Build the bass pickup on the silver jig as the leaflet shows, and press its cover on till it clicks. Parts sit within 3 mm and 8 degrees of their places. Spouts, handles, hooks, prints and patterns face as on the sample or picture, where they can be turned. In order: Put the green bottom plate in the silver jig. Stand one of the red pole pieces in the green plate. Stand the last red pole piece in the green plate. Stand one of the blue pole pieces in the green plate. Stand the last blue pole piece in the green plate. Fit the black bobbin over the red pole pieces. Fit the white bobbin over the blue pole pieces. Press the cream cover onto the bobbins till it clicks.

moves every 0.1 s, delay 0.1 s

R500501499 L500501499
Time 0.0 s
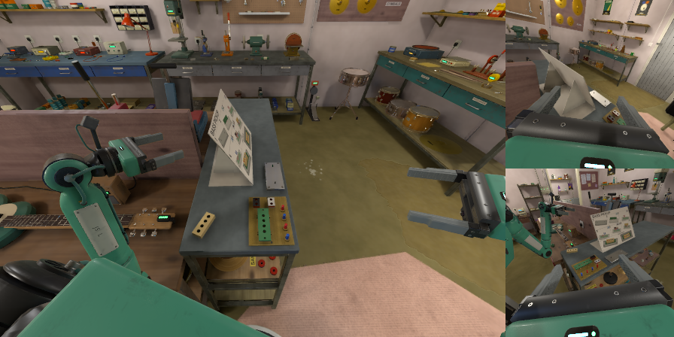C543 R580575313417526549548491587110e619641236 L444578356570518570571500429110e416655284

B500498501
B501494504
B502488508
B503481512
B504474516
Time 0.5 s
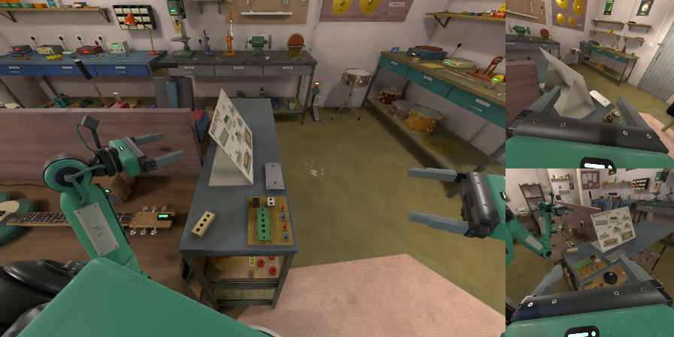C543 R581575313417526549548491587110e619640235 L444578356570518570571500429110e416655284

B506468520
B507462524
B508457528
B509452531
B510447533
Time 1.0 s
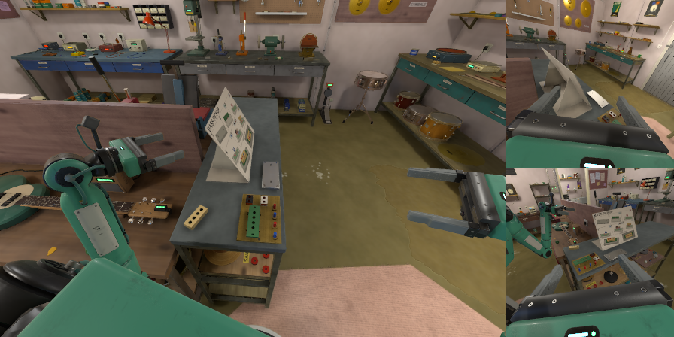C543 R581575313417526549548491587110e617641235 L444578356570518570571500429110e415655285

B510442536
B511439539
B512436542
B513433543
B514430545
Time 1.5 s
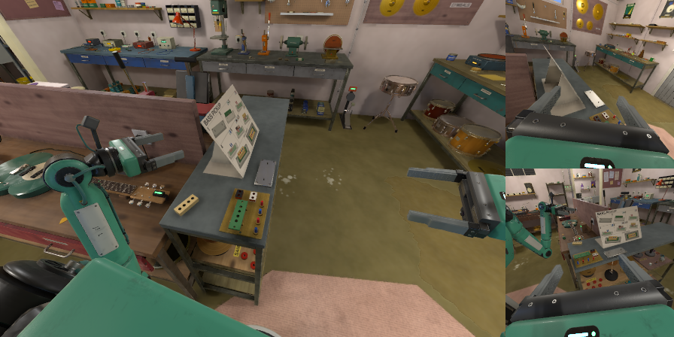C543 R581575313417526549548491587110e616641235 L444578356570518570571500429110e414655286

B514428546
B515426547
B515426547
B515426547
B514427547
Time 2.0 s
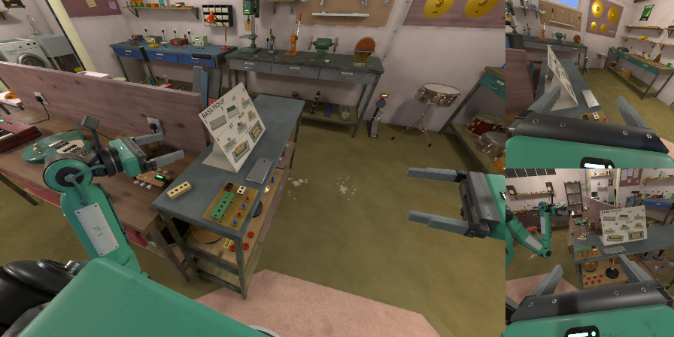C543 R580575313417526549548491587110e615641235 L444578357569518570571500429110e413655286

B514427546
B514429545
B513432544
B513434543
B512437540
